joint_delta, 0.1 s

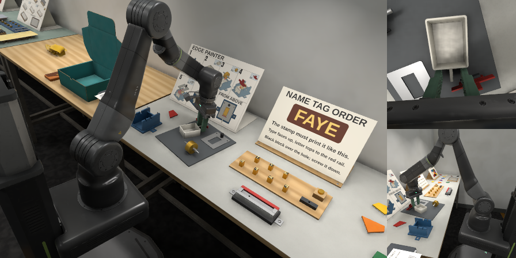R joints -12 39 86 3 59 -154, 539 49 34, -9 3 -100, 27 96 0, 32. Torso joints 343. Camera -159 -689 714, 55 62 -57, 78 -62 7

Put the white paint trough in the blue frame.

R501503501500496499500
